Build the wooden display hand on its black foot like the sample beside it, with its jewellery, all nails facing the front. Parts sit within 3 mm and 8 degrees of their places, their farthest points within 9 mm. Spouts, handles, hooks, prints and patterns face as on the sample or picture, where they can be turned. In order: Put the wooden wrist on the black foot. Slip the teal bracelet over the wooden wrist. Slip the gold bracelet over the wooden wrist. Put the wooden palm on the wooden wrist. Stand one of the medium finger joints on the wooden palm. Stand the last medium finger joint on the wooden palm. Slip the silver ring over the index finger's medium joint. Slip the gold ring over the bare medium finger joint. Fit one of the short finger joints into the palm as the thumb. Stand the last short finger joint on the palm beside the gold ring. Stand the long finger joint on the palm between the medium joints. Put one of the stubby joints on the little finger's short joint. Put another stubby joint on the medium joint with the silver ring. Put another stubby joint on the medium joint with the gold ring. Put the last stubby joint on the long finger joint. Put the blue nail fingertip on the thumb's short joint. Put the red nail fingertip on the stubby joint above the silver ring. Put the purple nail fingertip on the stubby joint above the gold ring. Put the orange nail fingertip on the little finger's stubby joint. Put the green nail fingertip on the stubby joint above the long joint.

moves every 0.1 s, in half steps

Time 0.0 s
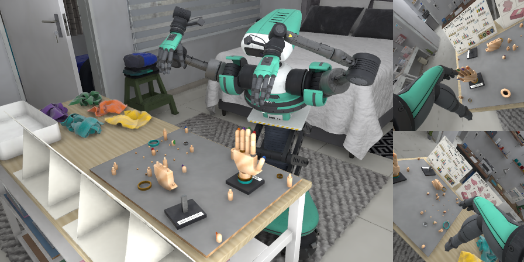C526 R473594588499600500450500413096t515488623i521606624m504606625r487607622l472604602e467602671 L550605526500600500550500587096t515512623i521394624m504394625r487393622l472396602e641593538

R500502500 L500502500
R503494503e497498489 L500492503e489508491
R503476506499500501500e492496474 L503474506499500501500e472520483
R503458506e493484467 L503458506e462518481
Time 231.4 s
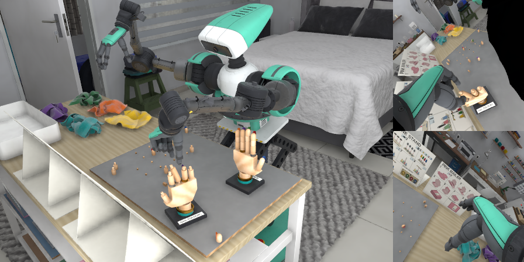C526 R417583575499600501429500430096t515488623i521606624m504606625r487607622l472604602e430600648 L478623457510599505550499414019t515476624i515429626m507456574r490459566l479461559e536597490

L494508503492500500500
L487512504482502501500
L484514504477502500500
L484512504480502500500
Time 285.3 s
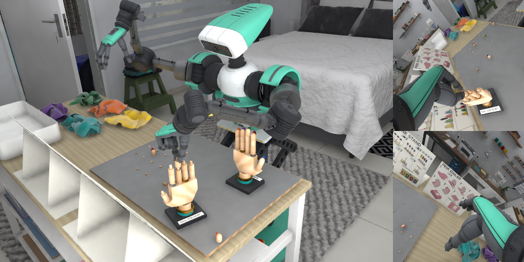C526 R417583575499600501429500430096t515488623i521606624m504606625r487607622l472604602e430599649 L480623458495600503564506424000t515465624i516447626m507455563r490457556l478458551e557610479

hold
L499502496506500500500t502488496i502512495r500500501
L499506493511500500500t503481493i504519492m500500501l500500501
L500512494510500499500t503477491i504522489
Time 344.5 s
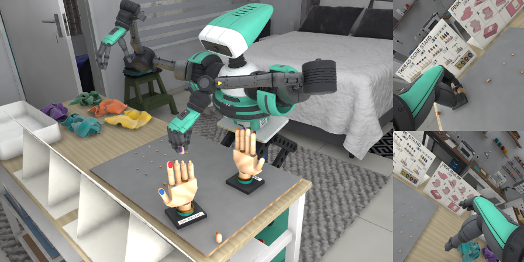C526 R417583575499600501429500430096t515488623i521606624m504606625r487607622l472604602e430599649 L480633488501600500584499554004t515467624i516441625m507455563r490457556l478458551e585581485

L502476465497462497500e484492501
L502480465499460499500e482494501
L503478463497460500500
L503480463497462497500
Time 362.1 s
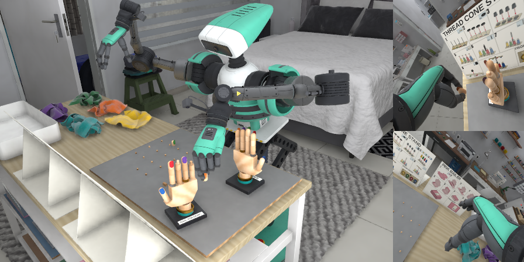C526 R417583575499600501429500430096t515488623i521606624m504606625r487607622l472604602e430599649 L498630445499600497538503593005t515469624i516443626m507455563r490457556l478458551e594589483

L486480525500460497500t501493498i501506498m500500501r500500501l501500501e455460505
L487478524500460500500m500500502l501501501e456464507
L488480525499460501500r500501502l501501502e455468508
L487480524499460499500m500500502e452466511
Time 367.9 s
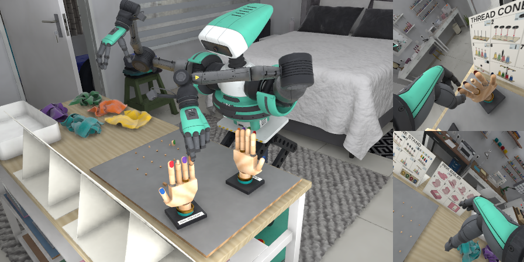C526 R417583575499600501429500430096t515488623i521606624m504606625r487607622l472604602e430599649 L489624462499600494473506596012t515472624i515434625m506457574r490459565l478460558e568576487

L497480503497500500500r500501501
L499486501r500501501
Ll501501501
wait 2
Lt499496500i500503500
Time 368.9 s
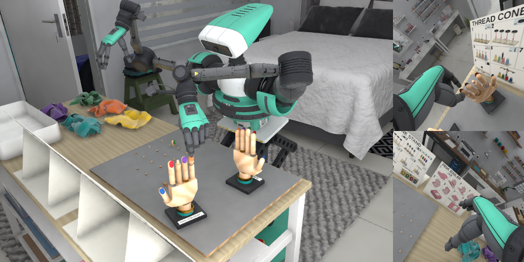C526 R417583576499600501429500430096t515488623i521606624m504606625r487607622l472604602e430599649 L489621462500600493473507596004t515466625i516438625m507457574r490460566l479461560e568575488

Lt500495500i500504500
Lt500495500i501505500
Lt500495500i501504500
Lt500495500i501505500
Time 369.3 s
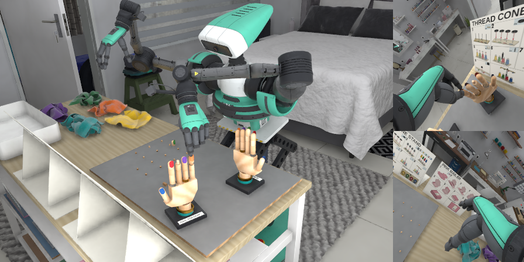C526 R417583576499600501429500430096t515488623i521606624m504606625r487607622l472604602e430599649 L489621462500600493473507596000t515460625i516444625m506457574r490460566l479461560e568575488

Li500505500
Li500505500
Lt500493498i501507498l500500499
L500504500t501483493i503516493m500500497r500500497l500500498
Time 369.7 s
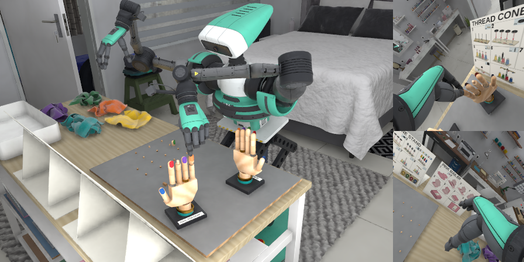C526 R417583576499600501429500430096t515488623i521606624m504606625r487607622l472604602e430599649 L489621462500600493473507596000t515459625i516447626m506457574r490460566l479461560e568575488

L501508501t500492497i501506497l501500497
L501514501499500501500t501495498i501504498m500500497r500500497
L500514500i501504499m500500497r500500497l500500497
L500514500i501504499m500500497
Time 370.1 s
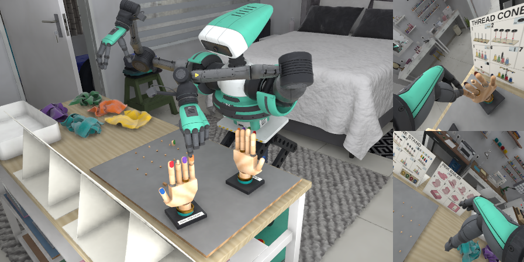C526 R417583576499600501429500430096t515488623i521606624m504606625r487607622l472604602e430599649 L489622462499600492473507596000t515457624i517446626m507457570r491460562l479461556e568575487

L500518500t501492498i501508498r499499499l500499499
L500520500i501508497m500499500
L501522499m500500501r500499501l500500501
L503522500t501492498i501509497
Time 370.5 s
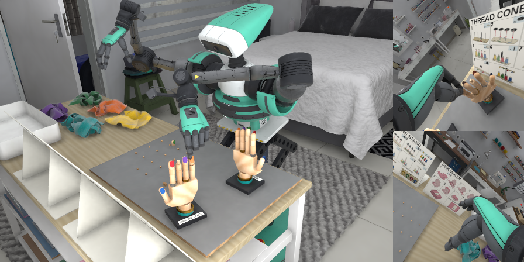C526 R417583576499600501429500430096t515488623i521606624m504606625r487607622l472604602e430599649 L489624462498600492473507596000t515456624i517446626m507456569r490459561l479460555e568576487

L503524500m500500501r500500501l500500501
L503524500
Lm500500501
L503520497
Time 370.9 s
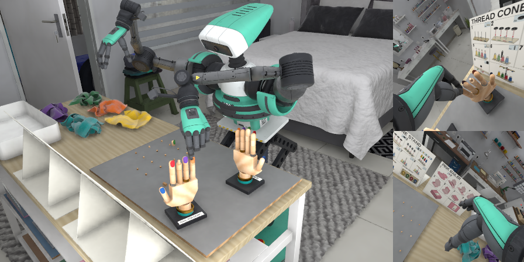C526 R417583576499600501429500430096t515488623i521606624m504606625r487607622l472604602e430599649 L489624463498600491473508596000t514455624i516445626m507456570r490459562l478460556e569576487

L503512497
L501504499
L500504497
hold
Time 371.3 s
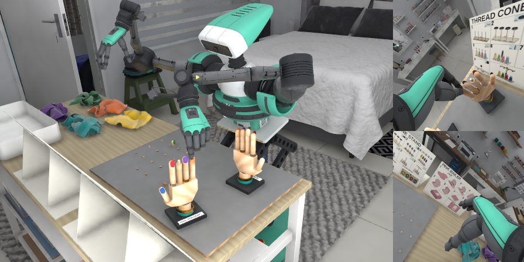C526 R417583576499600501429500430096t515488623i521606624m504606625r487607622l472604602e430599649 L489624462499600492473507596000t514456625i516445626m507457570r490459562l478460556e569576487

hold
hold
L500490500500504500500t501494498i501509497e506490506
L500474500500512500500t501501499i500502498m500500501r500500502l501500501e513486507
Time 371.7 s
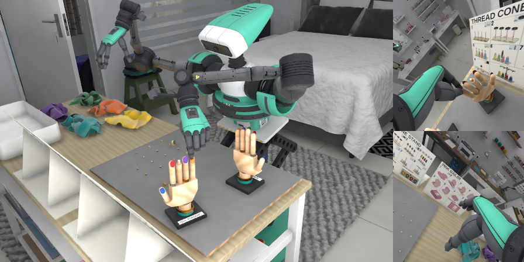C526 R417583576499600501429500430096t515488623i521606624m504606625r487607622l472604602e430599649 L489623462499600492474507596000t514456625i516446626m507457570r490459562l478460556e569576487

L500474500500524500500t501513500i499491499m500500503l500500502e524490504
L501482501501534499500t501518500i499486500m500500504r500500502l500501503
L503490500501538499500i499487500m500500502r500500502l500500502
L501490499501540499500m500500501
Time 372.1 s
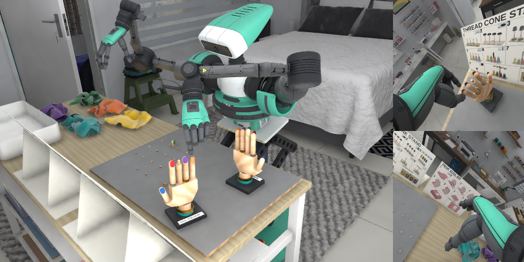C526 R417583576499600501429500430096t515488623i521606624m504606625r487607622l472604602e430599649 L489619463498600493492507599009t515470625i515436625m507457574r490459564l478461559e575576487

L501492499501540499500
L501492501501540499500
L501490501501540499500
L501492501501540499500e533508499
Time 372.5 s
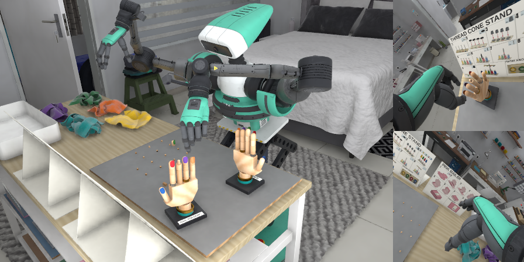C526 R417583576499600501429500430096t515488623i521606624m504606625r487607622l472604602e430599649 L490616463498600495524506597016t515475625i515432625m507457574r490459566l478460559e582579485

L501492499500538500500
L501490499500538500500
L501492501500540500500
L500492500501540499500
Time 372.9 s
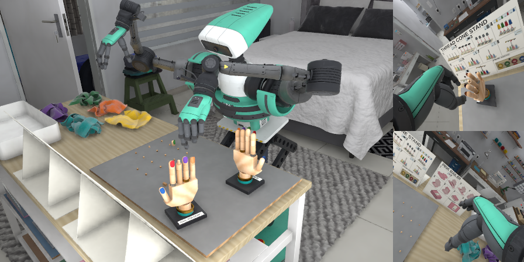C526 R417583576499600501429500430096t515488623i521606624m504606625r487607622l472604602e430599649 L490614462497600496551505586016t515475625i515432625m507457574r490459566l478460559e589582485

L500492500501540499500
L499490499501540501500
L500492497501540501500
L500492497500540500500e511506500
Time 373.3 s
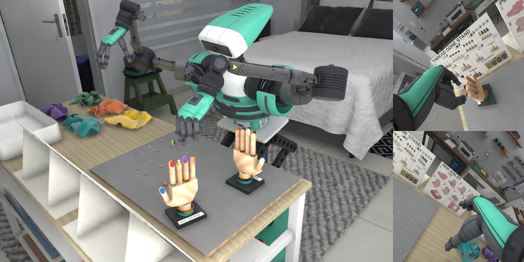C526 R417583576499600501429500430096t515488623i521606624m504606625r487607622l472604602e430599649 L489612462496600498573504568016t515475625i515432625m507457574r490459566l478460559e593586484

L499492496500540500500
L496492496500540500500
L494496494500540500500
L494496494501538501500
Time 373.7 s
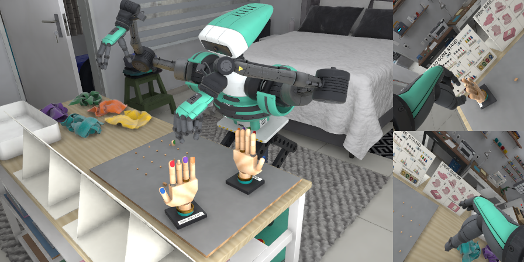C526 R417583576499600501429500430096t515488623i521606624m504606625r487607622l472604602e430599649 L489610461496600499590504544016t515475625i515432625m507457574r490459566l478460559e593588483

L494496491501538501500
L494498491500540500500
L493498493500540500500
L492500494500540500500
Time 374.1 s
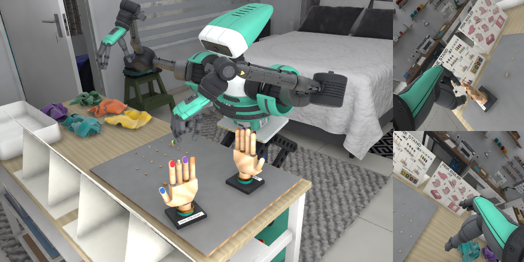C526 R417583576499600501429500430096t515488623i521606624m504606625r487607622l472604602e430599649 L487609460496600500598504517016t515475625i515432625m507457574r490459566l478460559e590590482

L494504494501540501500e479502496
L494508494500540503500e480500497
L496510496499540501500
L497512497500540500500
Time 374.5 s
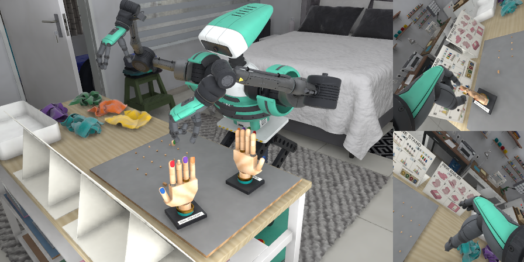C526 R417583576499600501429500430096t515488623i521606624m504606625r487607622l472604602e430599649 L486610459495600502599505488016t515475625i515432625m507457574r490459566l478460559e586591481

L499514501501540501500
L500514500500540503500
L500514500499540501500
L500514500499538501500
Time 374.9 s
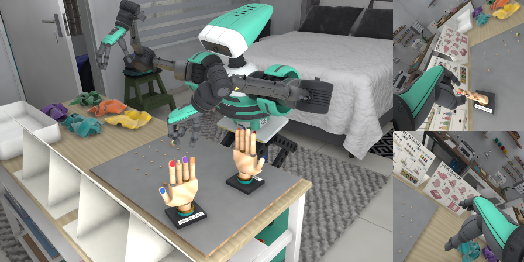C526 R417583575499600501429500430096t515488623i521606624m504606625r487607622l472604602e430599649 L486612459495600503591506460016t515475625i515432625m507457574r490459566l478460559e580593479

L499514501500538503500
L500512500500540503500
L501514501500540500500e456498504
L500514503500540500500e456496504
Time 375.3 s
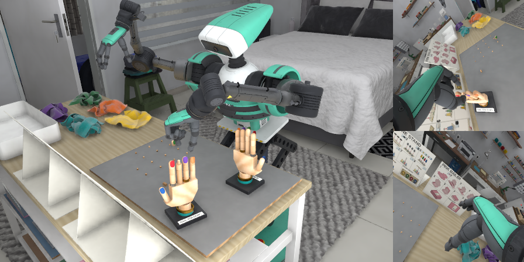C526 R417583575499600501429500430096t515488623i521606624m504606625r487607622l472604602e430599649 L486614459494600505576507436016t515475625i515432625m507457574r490459566l478460559e572595479

L499512501500538503500e459498507
L500512500500534503500
L501514501499524501500
L500516503500512500500
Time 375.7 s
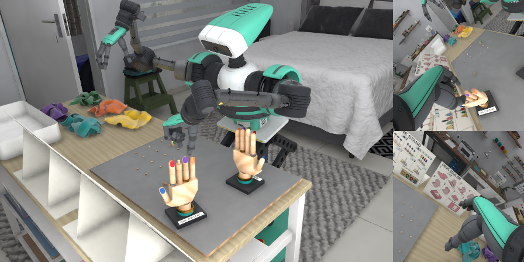C526 R417583576499600501429500430096t515488623i521606624m504606625r487607622l472604602e430599649 L485617459494600506559508419016t515475625i515432625m507457574r490459566l478460559e565595479

L499514501500504500500
L500510500500502500500
hold
L501504501
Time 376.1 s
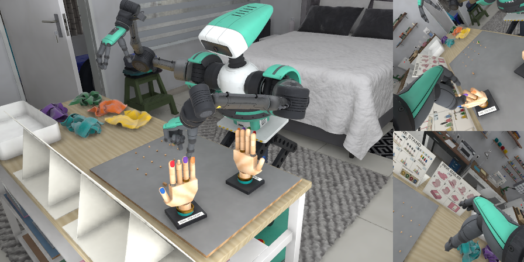C526 R417583576499600501429500430096t515488623i521606624m504606625r487607622l472604602e430599649 L485619459494600506557508418016t515475625i515432625m507457574r490459566l478460559e564596479

hold
hold
L499512501500506500500
L500524503499512499500
L500532503499512499500
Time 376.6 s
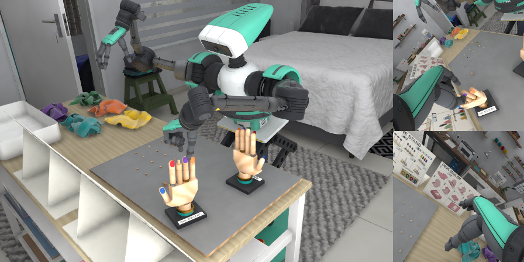C526 R417583576499600501429500430096t515488623i521606624m504606625r487607622l472604602e430599649 L485621460495600506553508416016t515475625i515432625m507457574r490459566l478460559e563597479

L500528503500508500500
L499518501500504500500
hold
hold
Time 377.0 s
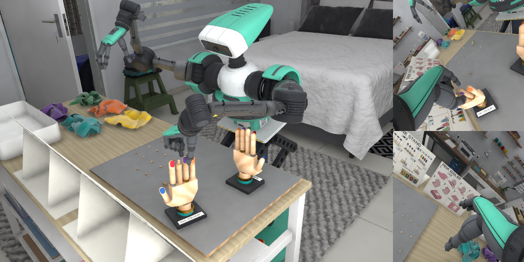C526 R417583576499600501429500430096t515488623i521606624m504606625r487607622l472604602e430599649 L485624460495600506550508414016t515475625i515432625m507457574r490459566l478460559e562599479

L501502501
hold
Lt500495500i500501501
L500506500t500493500i500503501
L500510500t500493500i500505500
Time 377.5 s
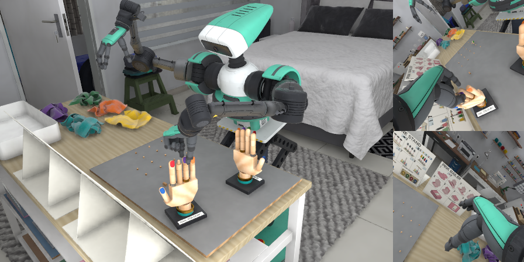C526 R417583576499600501429500430096t515488623i521606624m504606625r487607622l472604602e430599649 L485625460495600506550508414010t515470625i515433626m507457574r490459566l478460559e563599479

Lt500494500i500507500
Lt500495500i501507500
L501502501t500500499i501506500
Lt500497499i500504499
Lt501491497i501508497m500500499r500500499l501500499
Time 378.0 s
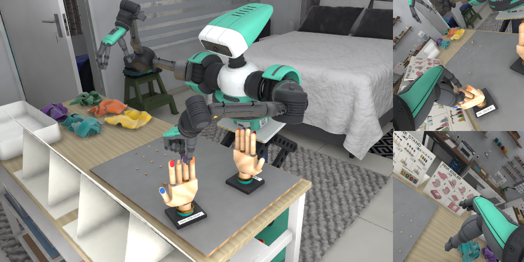C526 R417583576499600501429500430096t515488623i521606624m504606625r487607622l472604602e430599649 L485625460495600506550508414005t515468625i516440626m507457574r490459566l478460559e563599479

Lt501486496i501511496m500500497r500500497l501500497
Lt501484495i502513495
Lt501485496m500500497r500500497l500500497
Lm500500497r500500497
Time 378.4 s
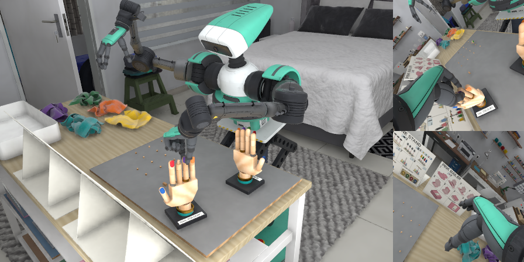C526 R417583575499600501429500430096t515488623i521606624m504606625r487607622l472604602e430599649 L485626460495600506550508414003t515466624i516440625m507456571r490460562l479460556e563599479

L501502501500490500500t501486496m500500497l500500498
L500502503500480500500m500500497r500500497l501499498
L501502501500474500500
L500502500501472501500t503487496m500500497r500499497l500499498
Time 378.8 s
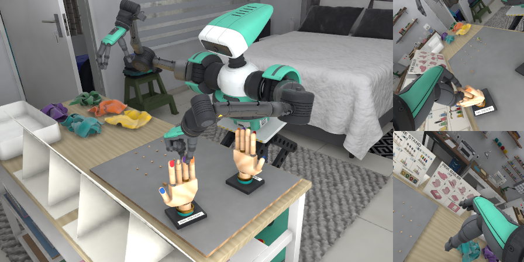C526 R417583576499600501429500430096t515488623i521606624m504606625r487607622l472604602e430599649 L485626460495600505562507422003t514466624i516440625m507456567r490460559l479459554e567599478

L500502500501472501500e534492497
L499502501499474501500i502513496m500500497l500500498
L500502503499484501500m500500497r499499499l500499498
L501502501
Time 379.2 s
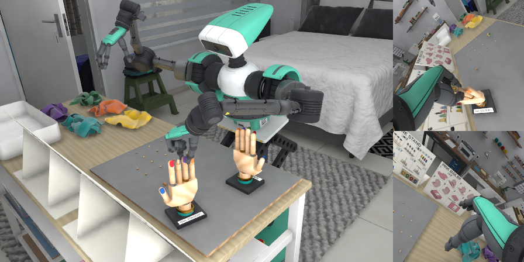C526 R417583576499600501429500430096t515488623i521606624m504606625r487607622l472604602e430599649 L485626460493600504573508432003t514466624i515440626m507456564r490458557l478459551e574599478

Lm500499498r500499499
hold
L500502500500498500500
L500502500500490500500
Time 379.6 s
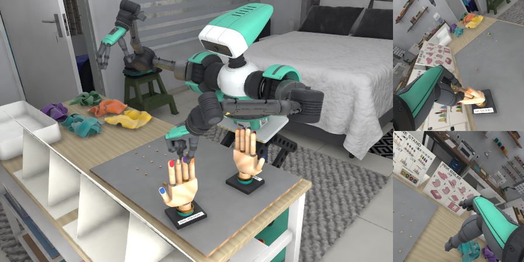C526 R417583576499600501429500430096t515488623i521606624m504606625r487607622l472604602e430599649 L485626460493600504573508433004t514466625i515440626m507455562r490458556l478458551e574599478

L500502500500484500500
L500502500500488500500
hold
Lt504486496r499499500
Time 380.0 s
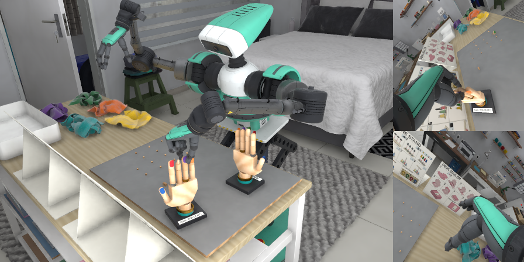C526 R417583576499600501429500430096t515488623i521606624m504606625r487607622l472604602e430599649 L485626460493600503578508438004t514466625i515440626m507455562r490458556l478458551e577599478

hold
Lt503490497i501510497
Lt501497499i501503499r501500500
L501500501t500501500i500499500r501501500
Lt500501500i500499500
Lt500502500i500498500
Lt500502500i500498500
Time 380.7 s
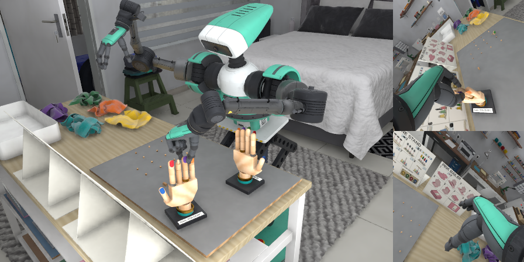C526 R417583575499600501429500430096t515488623i521606624m504606625r487607622l472604602e430599649 L485625460493600503578508438007t514468625i516437626m507455562r491458556l478458551e577599478

L500498500t500506500i499495500m500500502r500500501l500501501
L500480500t500510500i499490500m500503504r500501502l501503503
L500458503t501511500i500490500m500500505r500501506l500501504
L497444520500498500500m499500506r499501504l500501503
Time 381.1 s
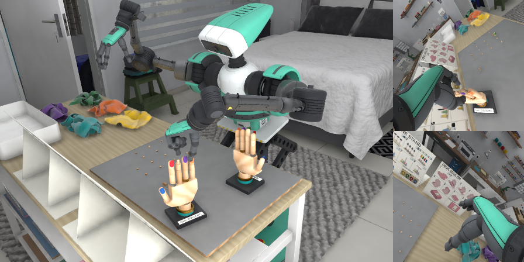C526 R417583575499600501429500430096t515488623i521606624m504606625r487607622l472604602e430599649 L485621460493600504578508438020t514477625i515428626m507457566r491459559l479460553e576597478

L493448541m499500506l500501505
L488480571500498500500m500500506r500500502e517482506
L485518590500496500500m500500504r500500502l501500504e527492502
L484540600501496499500r500500502e525502500
